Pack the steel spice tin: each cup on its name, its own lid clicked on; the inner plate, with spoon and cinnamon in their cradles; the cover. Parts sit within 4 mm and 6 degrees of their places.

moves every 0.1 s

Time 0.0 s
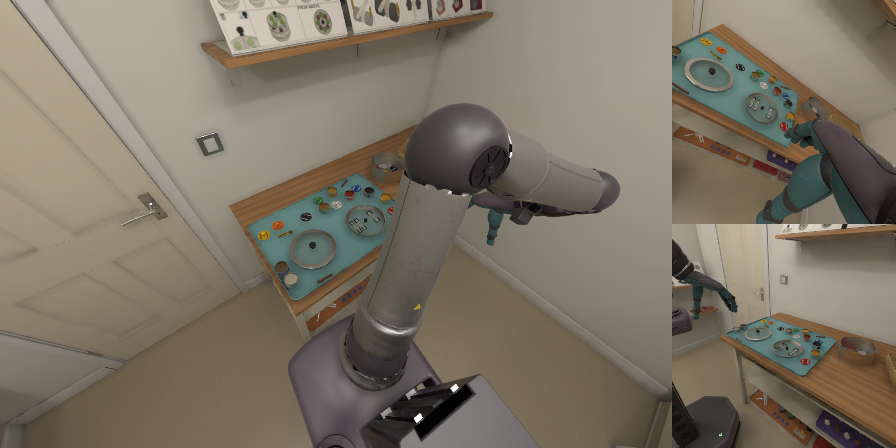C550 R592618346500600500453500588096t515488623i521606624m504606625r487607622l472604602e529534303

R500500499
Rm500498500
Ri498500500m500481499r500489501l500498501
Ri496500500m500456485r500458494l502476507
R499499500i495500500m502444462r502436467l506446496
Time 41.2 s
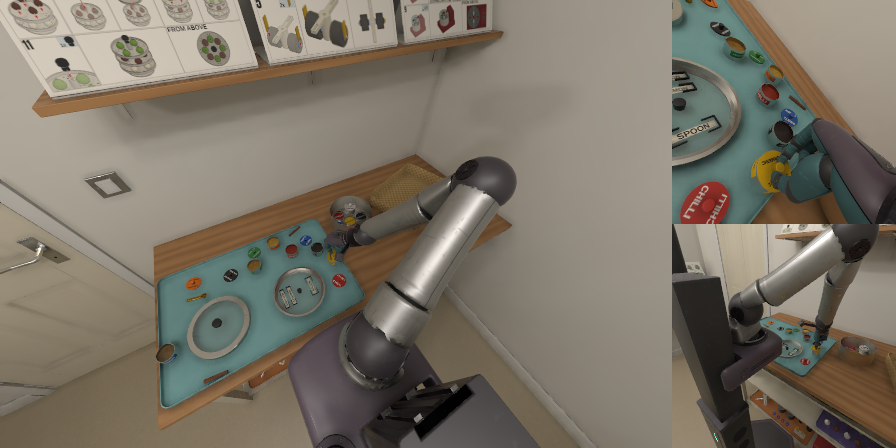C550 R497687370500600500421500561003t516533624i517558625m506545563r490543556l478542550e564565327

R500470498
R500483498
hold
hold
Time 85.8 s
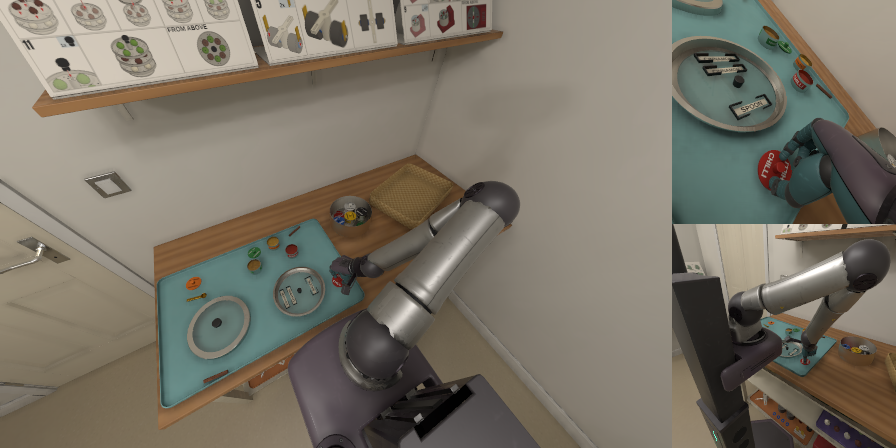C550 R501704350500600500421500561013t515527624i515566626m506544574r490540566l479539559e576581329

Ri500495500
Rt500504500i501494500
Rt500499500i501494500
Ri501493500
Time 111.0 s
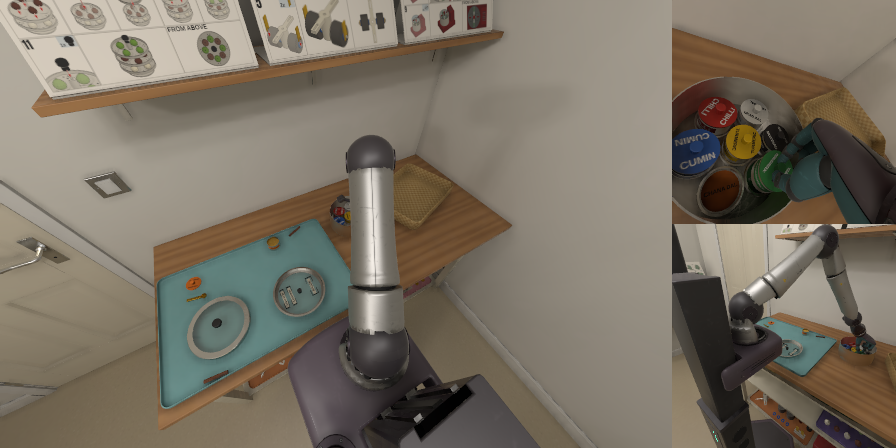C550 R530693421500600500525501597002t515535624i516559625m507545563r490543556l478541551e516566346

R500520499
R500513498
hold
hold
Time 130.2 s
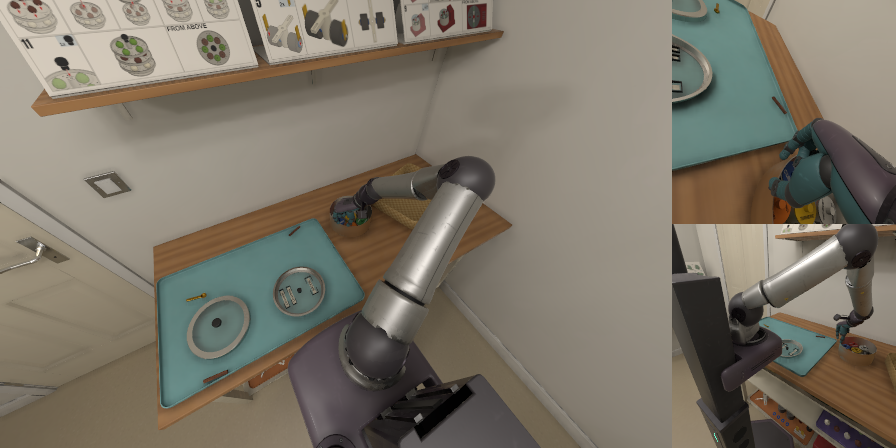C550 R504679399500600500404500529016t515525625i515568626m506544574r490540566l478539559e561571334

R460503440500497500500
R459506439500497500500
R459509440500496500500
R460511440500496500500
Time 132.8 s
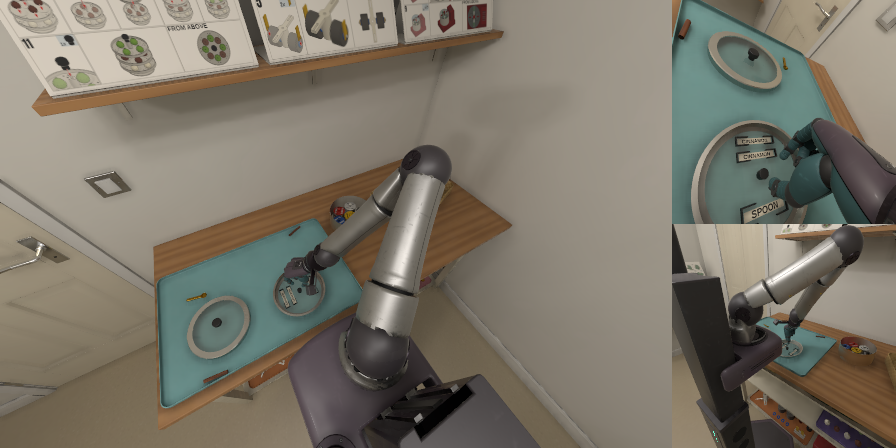C550 R463692339500600500401500517016t515525625i515568626m506544574r490540566l478539559e544571344

R501539500
R500538500
R500527499
R500515498
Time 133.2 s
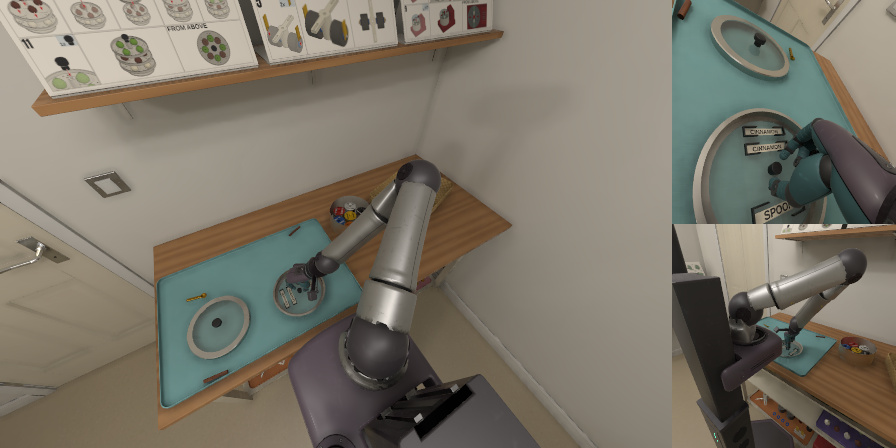C550 R463704339500600500401500517016t515525625i515568626m506544574r490540566l478539559e545584350

hold
Rt500506500i500495500
hold
Rt500506500i500494500
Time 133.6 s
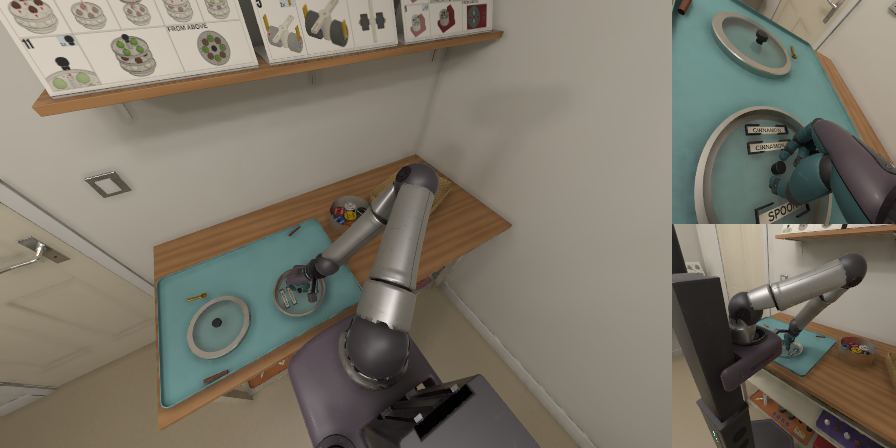C550 R463705339500600500401500517011t515529625i515566626m506544574r490540566l478539559e545586351

Rt500505500i501493500
Rt500501500i501493500
Ri501492499
Rt500500499i501492499
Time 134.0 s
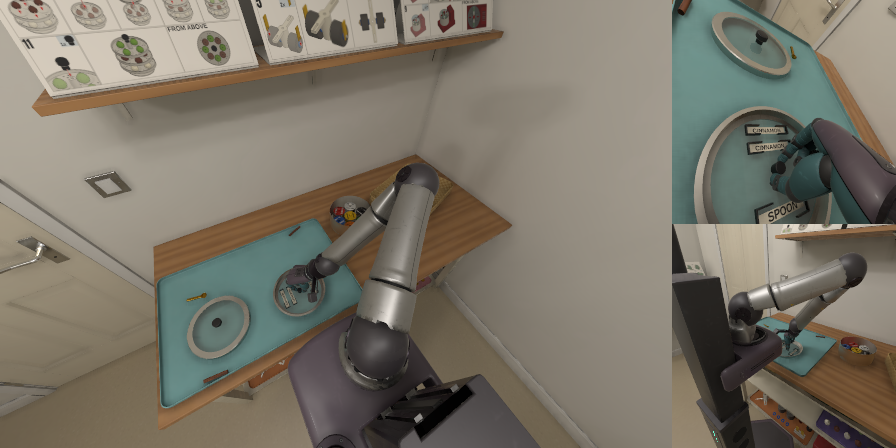C550 R463705339500600500401500517007t515530625i516560626m506544574r490540566l478539559e546586351

Rt500504499i501495499
Rt500511497i501491497m500500499r500500499l501500499
Rt501516496i502486495m500500497r500500497l501500497
Rt501517495i502484494
Rm500500497r500500497
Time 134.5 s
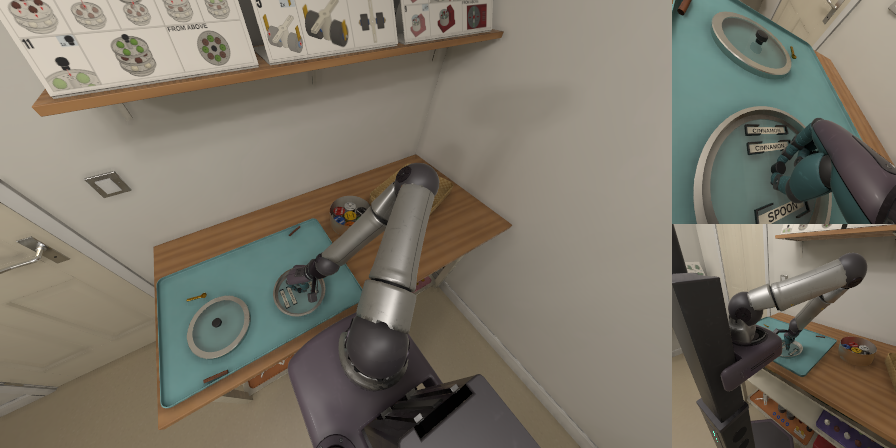C550 R463705339500600500401500517005t515532625i516559626m506544571r490540563l479539556e546586351

Rt502516495m500500497r500500497l501500498
Rm500500497l501501498
Rm500500497r500500497l500501498
Rm500500497r500500497l500500498
hold
R501498499m500500497r500501497l500501498
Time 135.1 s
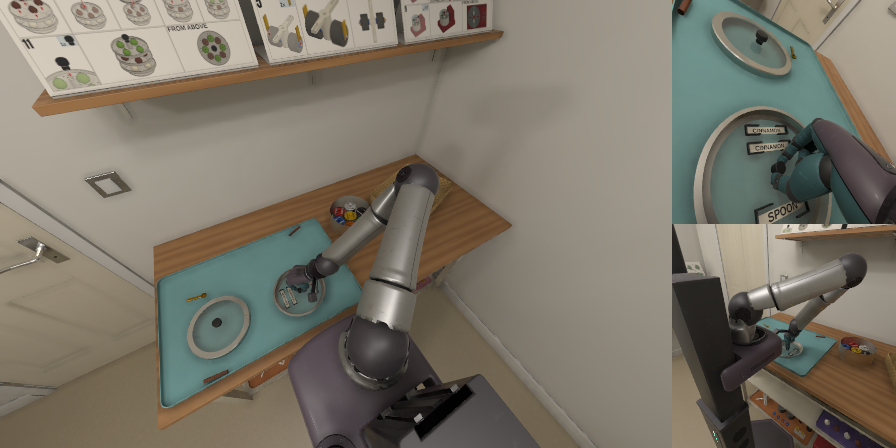C550 R463705339500600500401500517005t515532624i516559626m506544567r490540559l479540553e546586351

R501486499
R502470500
R504454506500502500500t501511497i502489496m500500497r500501499l500501498
R509446515500505500500t501508498i501492498m500500498r499502499l500501499
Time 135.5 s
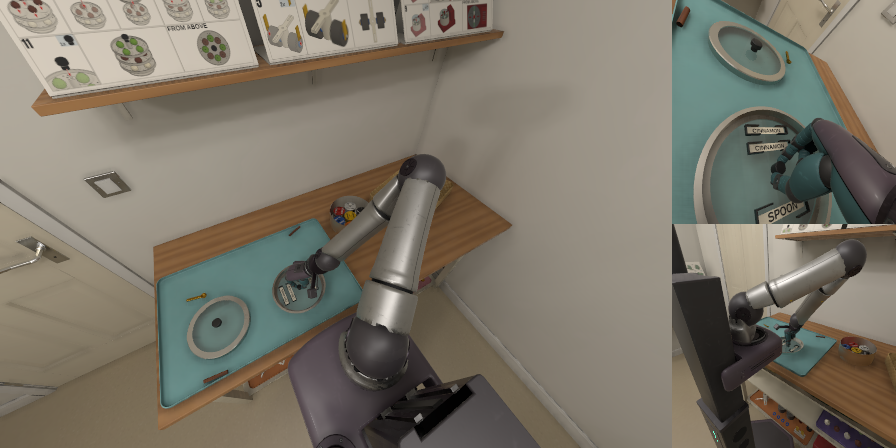C550 R464696340500600500402500518005t515532625i516559626m506545564r490541557l478542551e546578348

R516452527500512500500t501509497i501491497m500500499
R523464537500518500500t501511497i502489496
R527476544500523500500t501512497i502487496
R529483548500525500500t501514496i502486495
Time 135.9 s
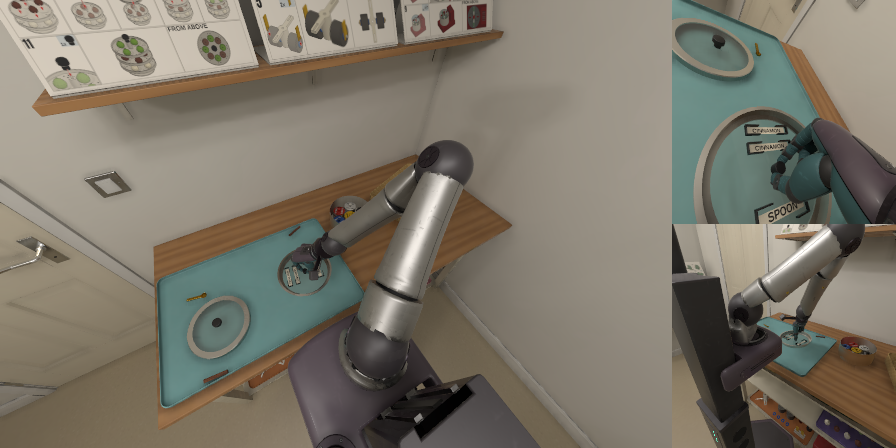C550 R470685352500600500407500536005t515532625i516559626m506545563r490542556l478542551e549563337

R530486550500526500500t502515496i503485495
R530487550500526500500t502516495i503484494m500500499
R530487550500526500500
R530487550500526500500
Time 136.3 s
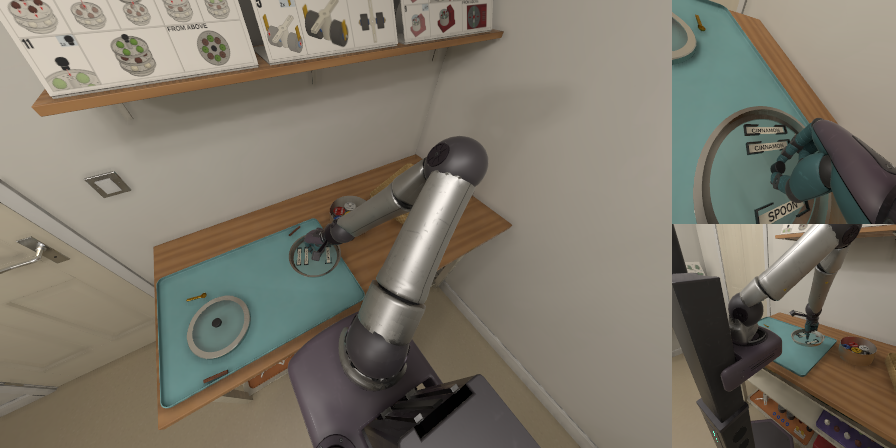C550 R479681368500600499420500561004t515533625i516559626m506545563r490542556l478542551e550559331

R530488550501526500500
R530490550501526500500
R530492550501526500500e486493499
R530493551500526500500e482494503
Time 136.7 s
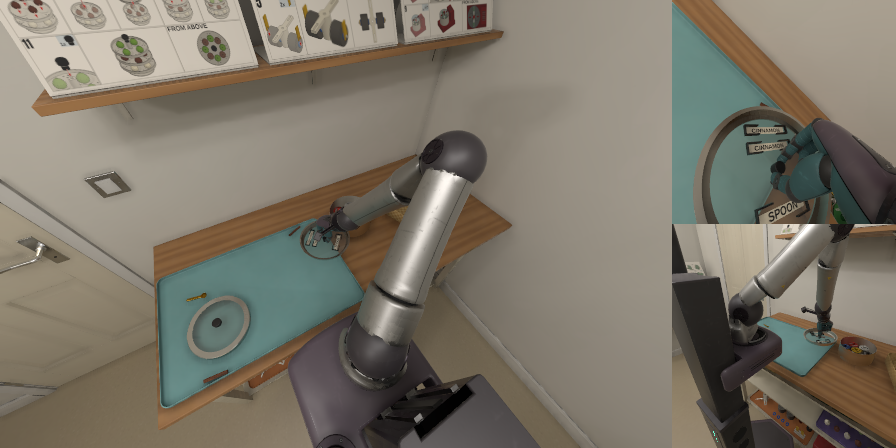C550 R489678384500600500441500580004t515533625i516559626m506545562r490542556l478542551e547555329

R531495551500526500500e478495506
R530496551500526500500e472496508
R530498551501527499500
R530498551501527499500
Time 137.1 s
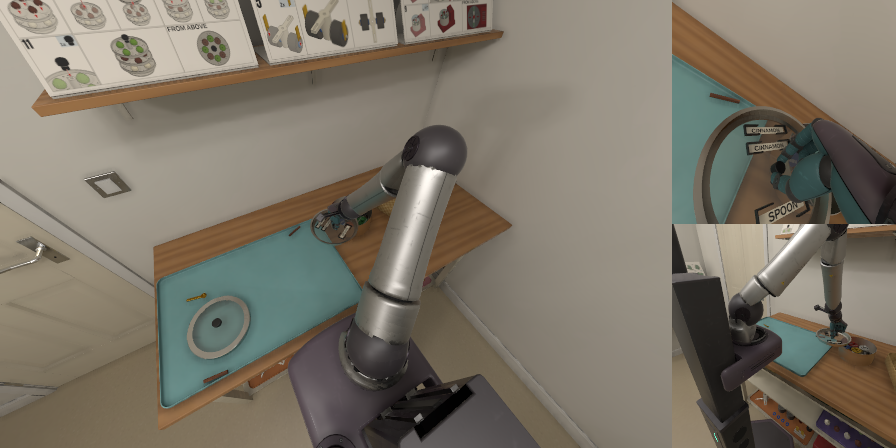C550 R498678400500600499466501594004t515532625i516559626m506545562r490542556l478542551e540554332

R530498551501526499500
R530498551500526500500
R530499550500526500500
R530499550501526500500
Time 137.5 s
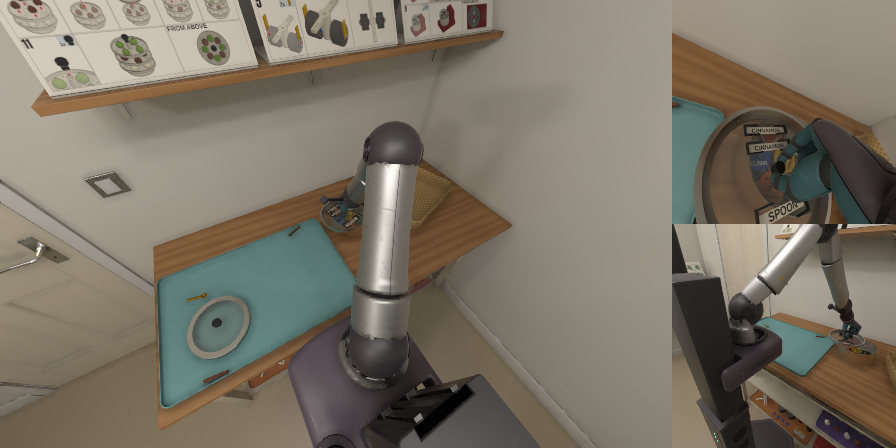C550 R508679415499600499493501600004t515533625i516559626m506545562r490542556l478542551e523555336

R529498549501525499500
R526496545501523499500
R518494533501516499500
hold
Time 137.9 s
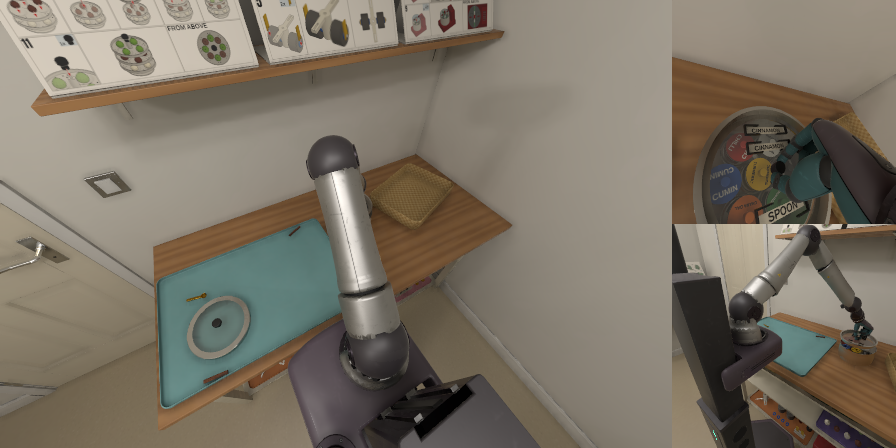C550 R515678428499600499515501599004t515533625i516559626m506545562r490542556l478542551e497563341

hold
R503498501501501499500
hold
hold
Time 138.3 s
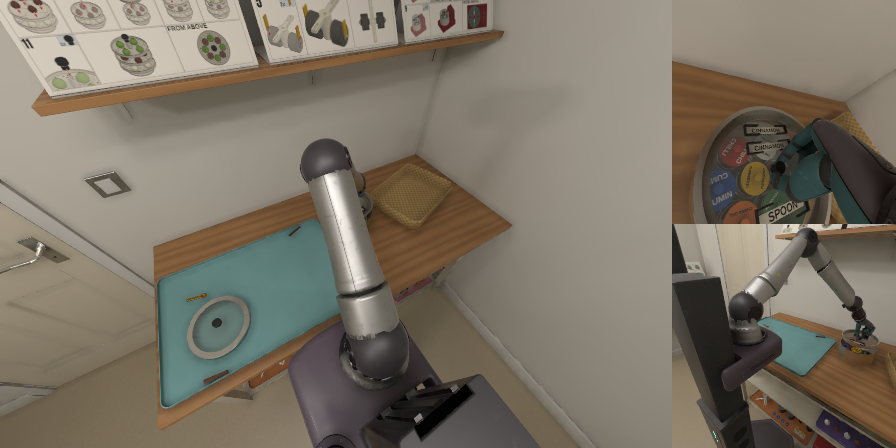C550 R516677430500600500518500598004t515533625i516559626m506545562r490542556l478542551e494565341

R501509499
R502518498500501500500
R503524498
R502524498
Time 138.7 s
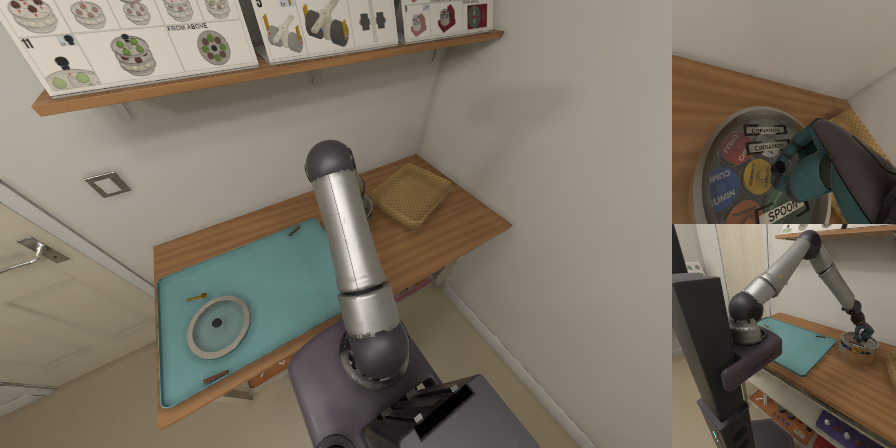C550 R517683430500600500519500598004t515533625i516559626m506545562r490542556l478542551e496567343

R502520499
R501518499
R500515499
R500513499
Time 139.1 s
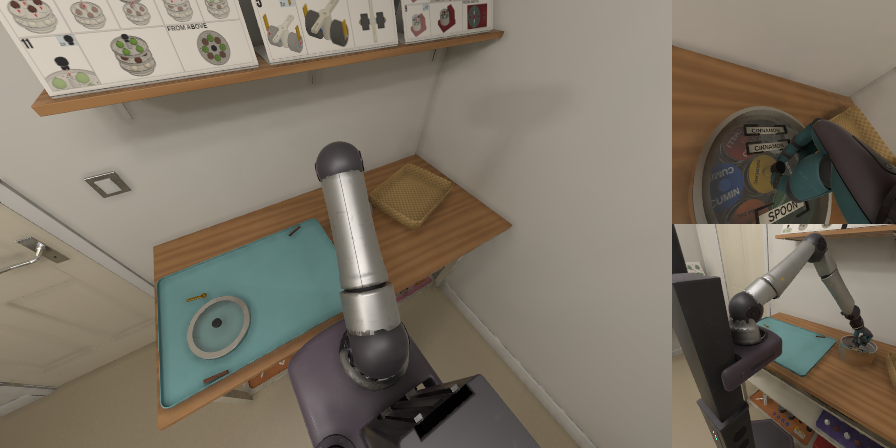C550 R517689430500600500519500598004t515533625i516559626m506545562r490542556l478542551e500570346

R500508499
Rt503515495
hold
hold
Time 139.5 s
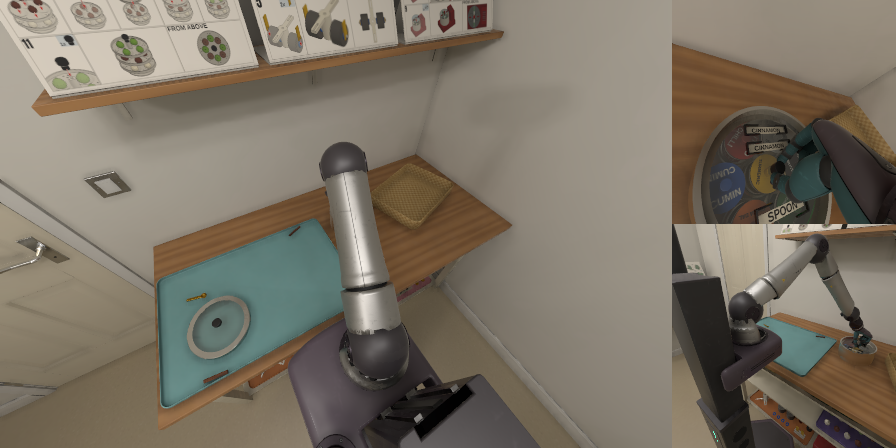C550 R517690430500600500519500598005t516532625i516559626m506545562r490542556l478542551e503570347

R500499498t502512496i501489496
R500497498t500504499i500496499
Rt500499500i500501500
R501496499t500497500i500503500
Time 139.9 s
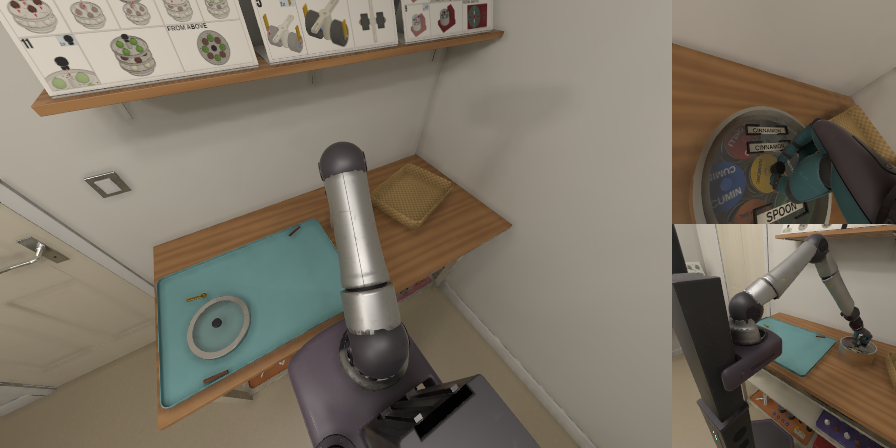C550 R517690430500600500519500598007t516530625i516560626m506545562r490542556l478542551e502570347

Rt500495500i500505500
Rt500489499i500513499m500499505r500500503l501498503
R500499499t500493500i500510500m500499504r500499504l500499503
Ri499506500m500499508r500498507l500499504
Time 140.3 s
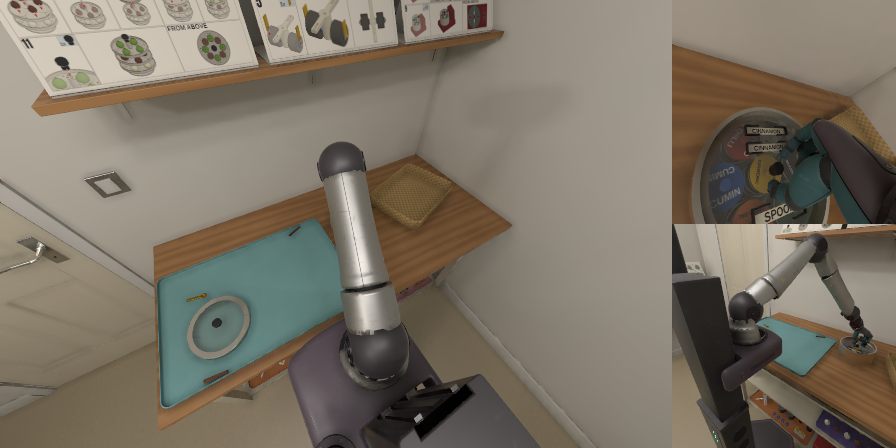C550 R517689430500600500519500598021t515522624i516571626m506544566r490542559l478541554e502570347

Rt499500500m500500506r500500504l500499502
Rm500500506r500501504l501498504
Rt500501500m500500502r500500502
Rm500500502r500500502l501499503
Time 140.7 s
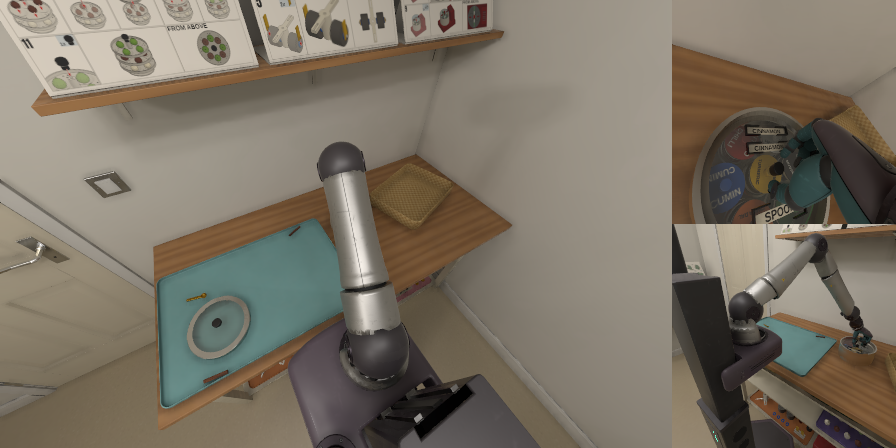C550 R517689430500600500519500598020t515523624i515571626m507543573r490541565l479539558e501570347

Rm500500502
R501499498r500499501l500500502
Rl500500501
Rr500499501
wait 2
R500492499
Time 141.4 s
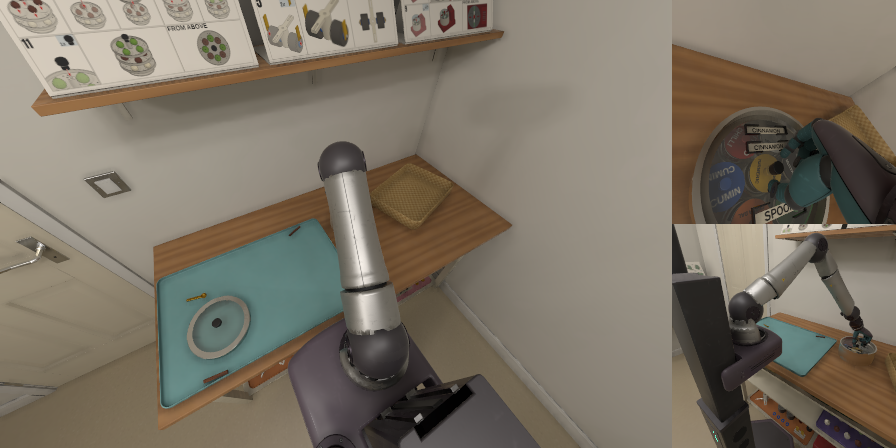C550 R517689429500600500519500598020t515523624i515571626m507543574r490540566l478539560e502570347

R500484499
R500476499
R501473499
R500473499
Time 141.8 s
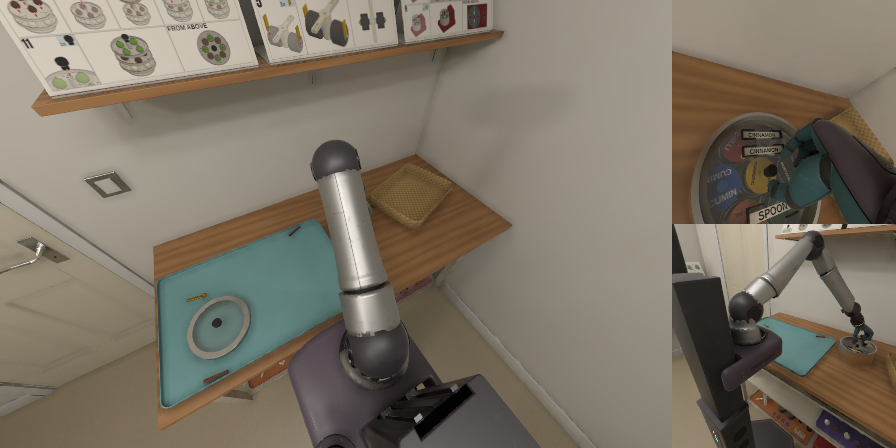C550 R517684430500600500518500598020t515523624i515571626m507543574r490540566l478539560e498567344

R501475499
R500481499
hold
hold
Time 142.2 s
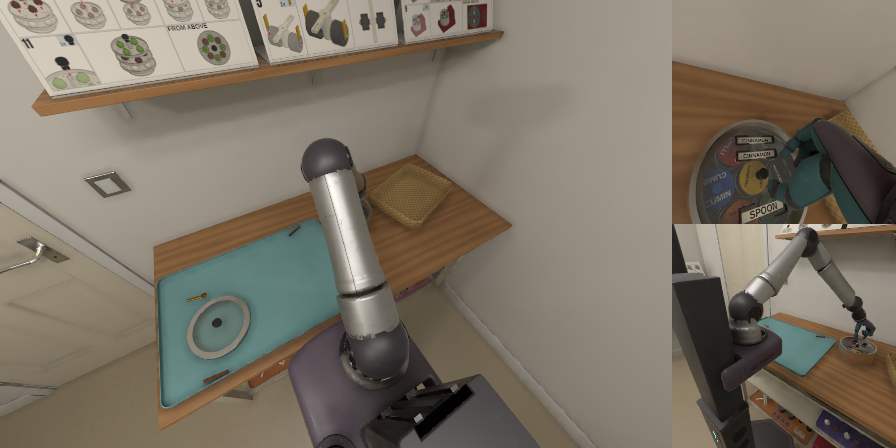C550 R517677430500600500519500598020t515523624i515571626m507543574r490540566l478539560e494565341

hold
R501499499
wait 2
Rt500496501i500505501
Rt499486502i499516502
Rt500474501i500527500
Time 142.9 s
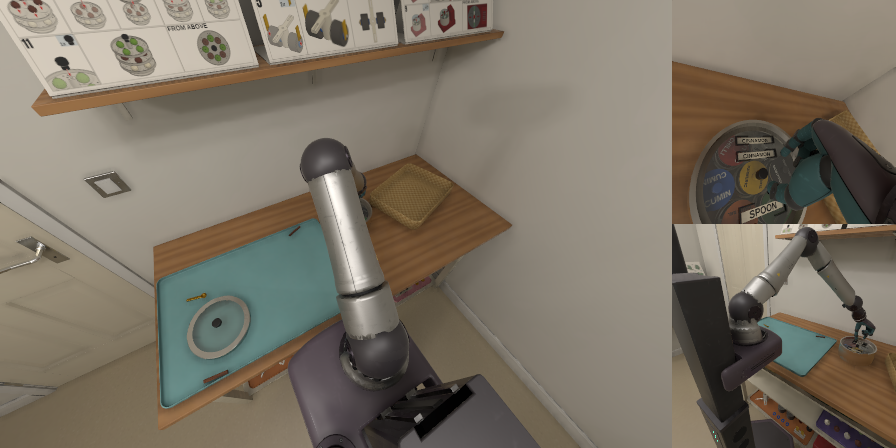C550 R517677430500600500519500598027t515518626i515577627m507543574r490540566l478539560e494565341

Rt500471498i500528497
Rt501478496
hold
hold
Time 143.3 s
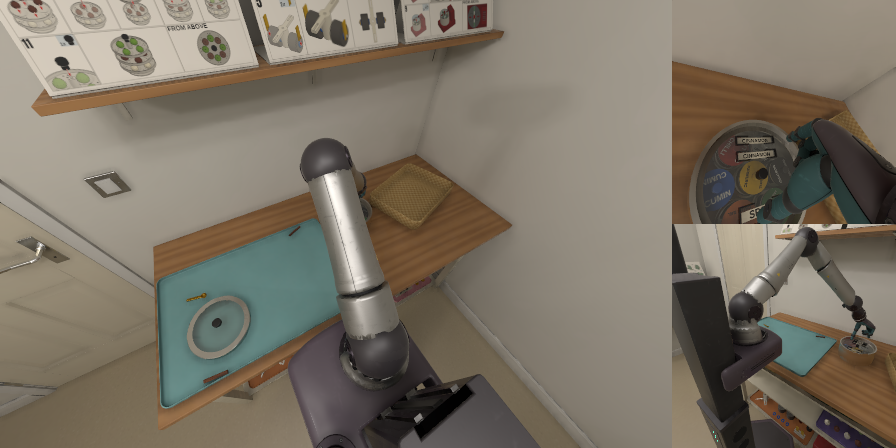C550 R517677430500600500519500598069t515489623i515603625m507543574r490540566l478539560e494565341

hold
hold
hold
R489500491500499500500t499516502i500491501
R475501483500498500500t499518499i500488501
